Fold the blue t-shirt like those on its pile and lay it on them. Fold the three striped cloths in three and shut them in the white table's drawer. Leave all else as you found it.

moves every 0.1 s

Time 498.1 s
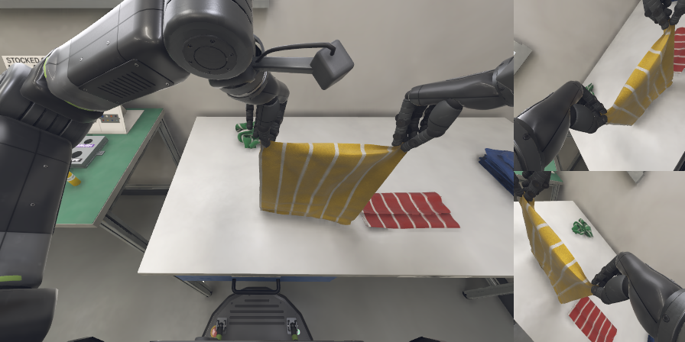C550 R568556315500600500466500594000t516536624i522549625m504549625r488547621l473549610e629559267 L505556318500600500455500411000t515464624i521451625m504453625r488453622l473452609e420538309 E500547

R504469481500495500500e505480492 L504469477500501500500e507466494
R503472482500496500500e503483493 L504472478500501500500e505467491
R503473483500496500500e503483493 L504473478e505469491
R503479486e502486493 L503479482500501500500e505478493
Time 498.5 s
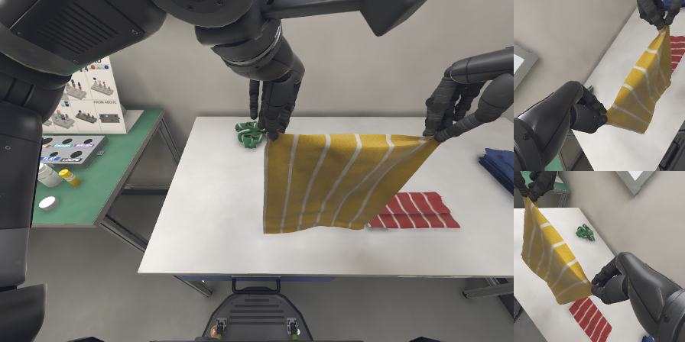C550 R570544308500600501461499592000t516536624i522549625m504549625r488547621l473549610e630551264 L507545309500600500454500411000t515464624i521451625m504453625r488453622l473452609e423524306 E500547

R502484489500498500500e501491496 L502484487e505485495
R500491495e500495499 L500492494
R499496499e500499500
R499499500499500500500
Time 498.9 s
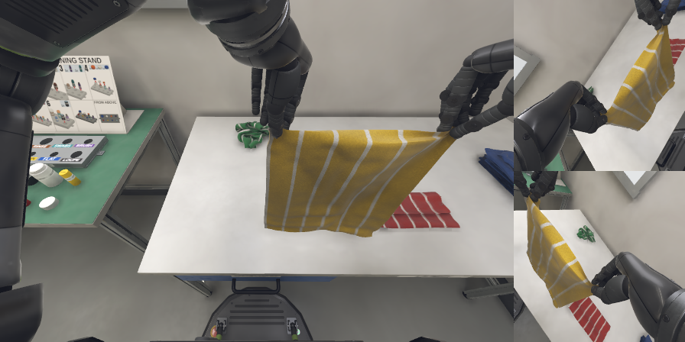C550 R570541306500600501459499591000t516536624i522549625m504549625r488547621l473549610e631548263 L508542307500600500453500412000t515464624i521451625m504453625r488453622l473452609e424520305 E500547

hold
hold
hold
hold
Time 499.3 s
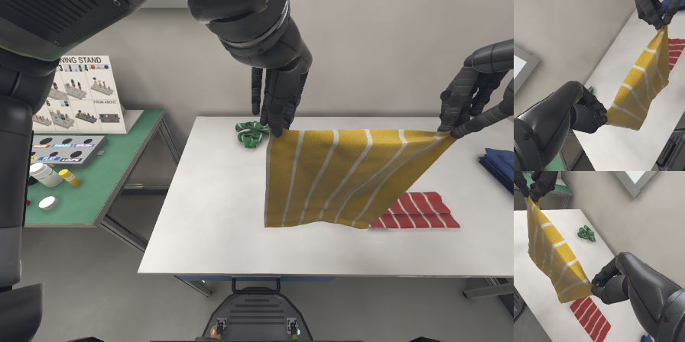C550 R570541306500600500459500591000t516536624i522549625m504549625r488547621l473549610e631548263 L508542307500600500453500412000t515464624i521451625m504453625r488453622l473452609e424520305 E500547

hold
hold
hold
hold
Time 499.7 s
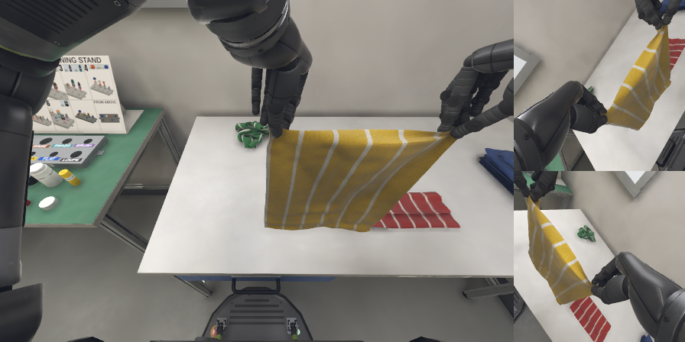C550 R570541306500600500459500591000t516536624i522549625m504549625r488547621l473549610e631548263 L508542307500600500453500412000t515464624i521451625m504453625r488453622l473452609e424520305 E500547

hold
hold
hold
hold
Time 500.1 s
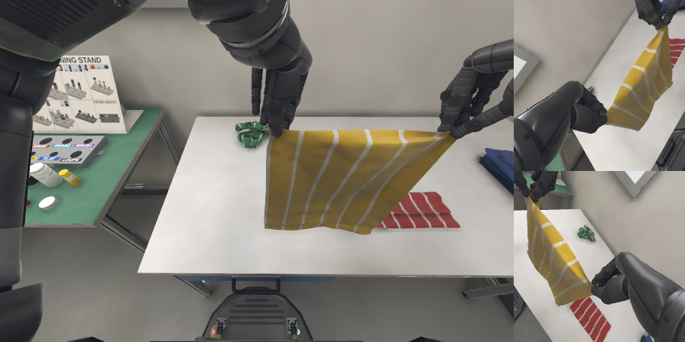C550 R570541306500600500459500591000t516536624i522549625m504549625r488547621l473549610e631548263 L508542307500600500453500412000t515464624i521451625m504453625r488453622l473452609e424520305 E500547

hold
hold
hold
hold
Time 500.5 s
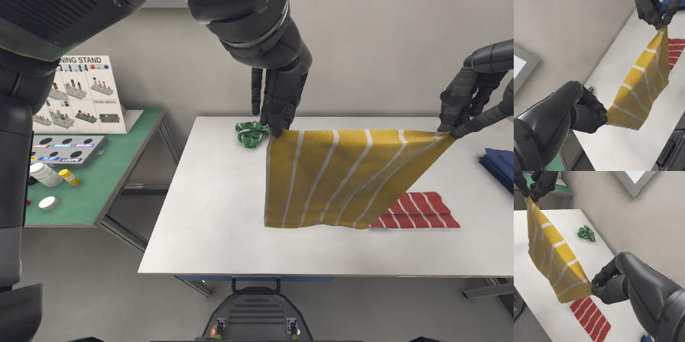C550 R570541306500600500459500591000t516536624i522549625m504549625r488547621l473549610e631548263 L508542307500600500453500412000t515464624i521451625m504453625r488453622l473452609e424520305 E500547

hold
hold
hold
hold
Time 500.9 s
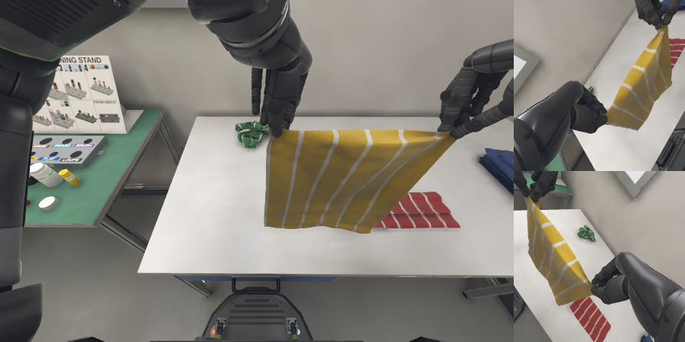C550 R570541306500600500459500591000t516536624i522549625m504549625r488547621l473549610e631548263 L508542307500600500453500412000t515464624i521451625m504453625r488453622l473452609e424520305 E500547

hold
hold
R499503495 L499503495
R499508490 L500508490
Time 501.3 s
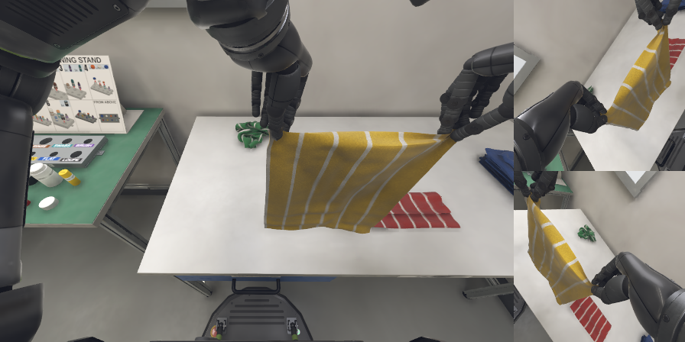C550 R570543305500600500459500591000t516536624i522549625m504549625r488547621l473549610e631548262 L508543306500600500453500411000t515464624i521451625m504453625r488453622l473452609e424520305 E500547

R500513484 L500513484
R501516480 L501516479e501496499
R501517478 L501518477e500489495
R501518480 L501518479e501493498
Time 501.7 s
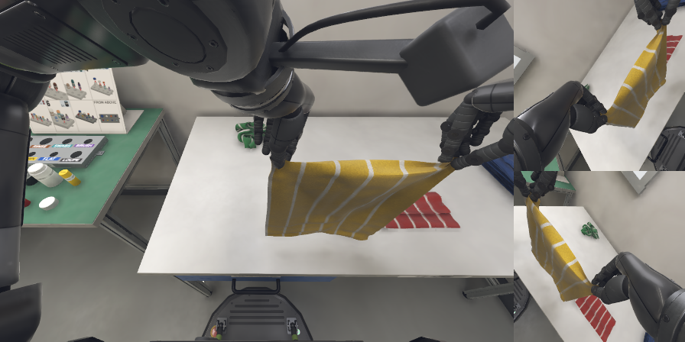C550 R571550297500600500459500591000t516536624i522549625m504549625r488547621l473549610e635550249 L509550298499600500453500411000t515464624i521451625m504453625r488453622l473452609e424518304 E500547

R501520491 L500520492e502503502
R501521505 L500522505e500510505
R500523516 L500523516499499500500
R500524521 L500524521
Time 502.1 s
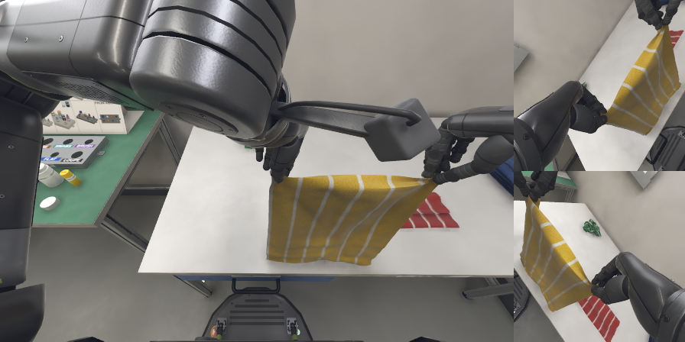C550 R572560300500600500459500591000t516536624i522549625m504549625r488547621l473549610e636550238 L509560300499600500454500411000t515464624i521451625m504453625r488453622l473452609e424522306 E500547

R500524522 L500525522500499500500
R501523521 L500524521500499500500
R500523520 L500523520
R500523520 L500523520500499499500
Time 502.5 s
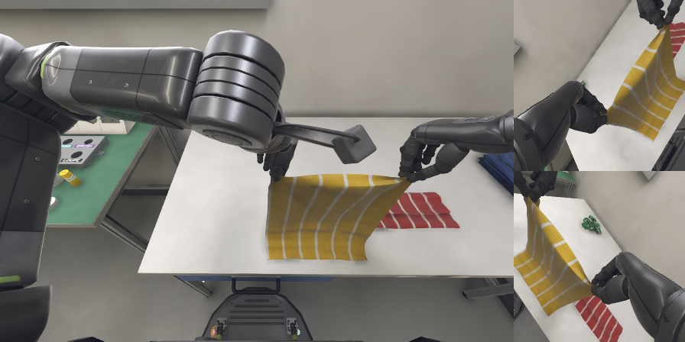C550 R572569307500600499459501591000t516536624i522549625m504549625r488547621l473549610e636550238 L510570308499600499455499411000t515464624i521451625m504453625r488453622l473452609e423530308 E500547

R500523521 L500523521501498499500
R500523523501501500500e500504503 L500524523e499523505
R499523524501502500500e499509513 L499524524500498500500
R499523524 L499523524500498500500
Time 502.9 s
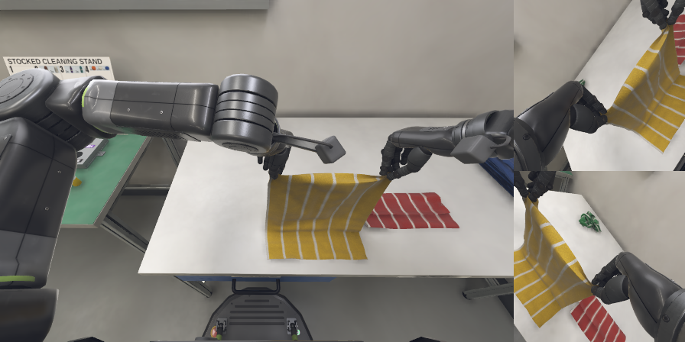C550 R573580317500600500460500592000t516536624i522549625m504549625r488547621l473549610e636553242 L510581318500600499457499410000t515464624i521451625m504453625r488453622l473452609e421540310 E500547

R499523525500502500500 L499523524
R499522525 L499522525501498500500
R499522524501502499500 L498523524
R499523524501502499500 L499523524500498499500
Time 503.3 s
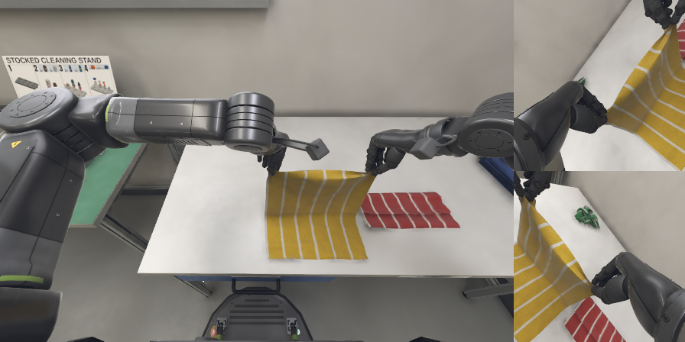C550 R573591329500600500463500593000t516536624i522549625m504549625r488547621l473549610e635559250 L510592329499600500460499409000t515464624i521451625m504453625r488453622l473452609e421546311 E500547

R499522524501502500500 L499523524500498499500
R499522524500502500500 L499522524500498500500e501511501
R499522524 L499522524501498500500e502510501
R499522523501502500500 L499522523
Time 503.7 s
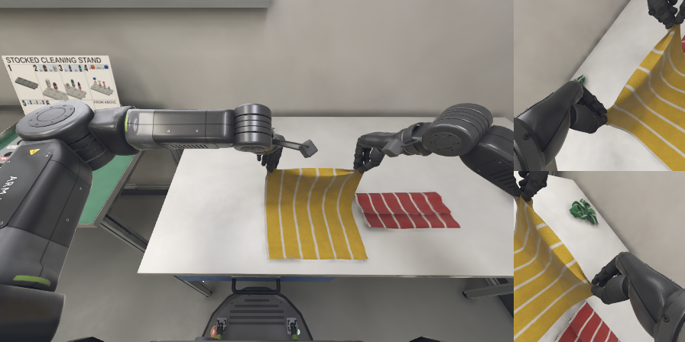C550 R573601340500600499465501594000t516536624i522549625m504549625r488547621l473549610e632564257 L510602340499600500462499407000t515464624i521451625m504453625r488453622l473452609e421552311 E500547

R499521523501502500500 L499522523500498500500
R499520523501502500500 L499521523500498500500
R499520523501502500500 L499520523501498499500
R499520523500502499500 L499520523501498499500
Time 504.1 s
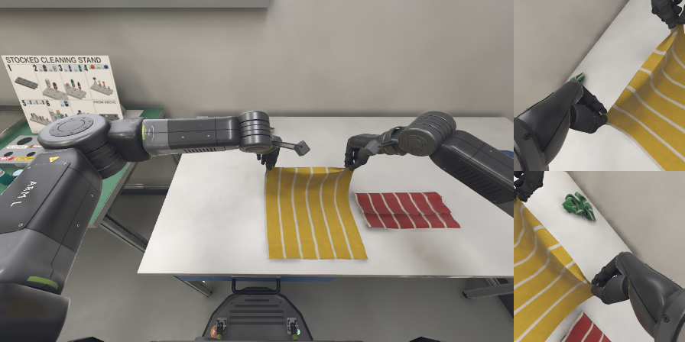C550 R573611350500600500468500595000t516536624i522549625m504549625r488547621l473549610e628570264 L510611350500600500465499406000t515464624i521451625m504453625r488453622l473452609e423558311 E500547

R499520522500502499500 L499520523
R499520522501502500500e490509514 L499520522500498500500
R500520523501502500500 L499520522501498500500
R500519523501502500500 L499520522501498500500
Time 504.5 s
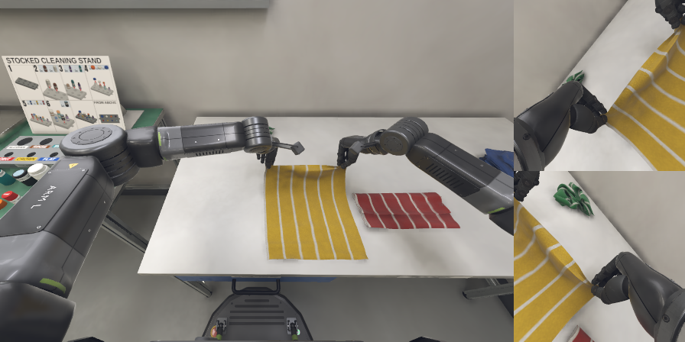C550 R573620360500600500471500596000t516536624i522549625m504549625r488547621l473549610e624575271 L510621361499600500467499406000t515464624i521451625m504453625r488453622l473452609e426563311 E500547

R499519522501502500500 L499520522e511508501
R498518520501502500500 L499518521500498499500
R499517518 L499516519
R499515517500501499500 L499515516501498500500
